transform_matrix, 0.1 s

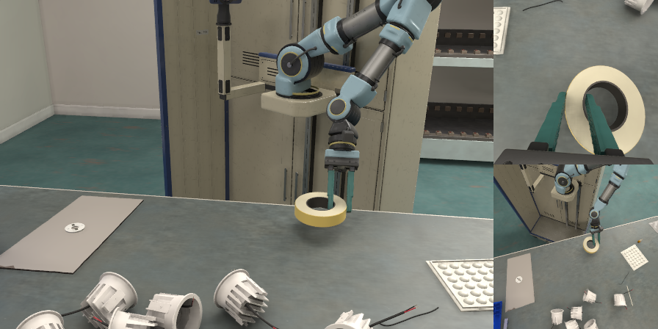R 540 -405 826, 38 -48 -79, -78 -63 0, 32. Camera 1192 -1329 1370, -68 64 -37, 69 73 0
matrix: 0.496 -0.780 0.380 0.540 -0.618 -0.625 -0.477 -0.405 0.610 0.002 -0.792 0.826; gripper: 0.032

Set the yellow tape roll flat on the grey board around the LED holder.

matrix: 0.483 -0.795 0.368 0.511 -0.629 -0.607 -0.486 -0.438 0.610 0.003 -0.793 0.831; gripper: 0.029
